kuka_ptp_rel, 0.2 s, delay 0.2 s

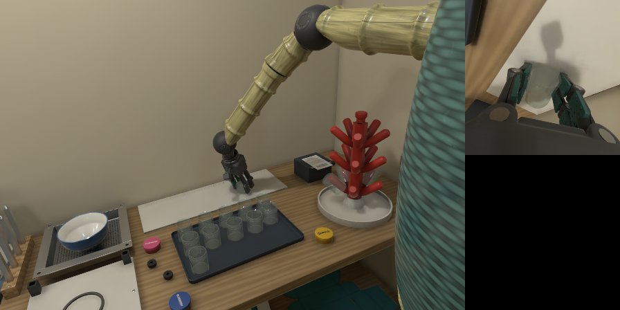R joints 97 14 25 70 109 49 -50, 878 -283 39, 4 -34 -94, 99 12 0, 50. Torso joints 818. Camera 72 430 673, 70 -58 -42, -67 -74 -9

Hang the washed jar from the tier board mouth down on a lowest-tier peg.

PTP_REL {A1 1.56, A2 0.40, A3 0.14, A4 1.50, A5 -0.08, A6 0.56, A7 0.22}
GRIP(40.8)
